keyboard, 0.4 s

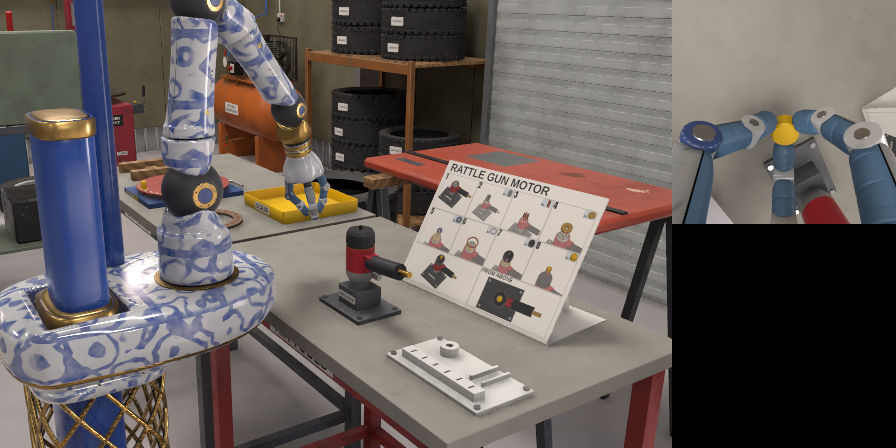R -51 471 1609, 19 95 25, 93 -9 -35, 17, tips 0 -15 146, 14 8 146, -15 9 146. Base. Camera 637, 0 30 95, 100 0 0

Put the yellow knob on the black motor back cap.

> d45 r35 s70 k4 e1 l1 x15
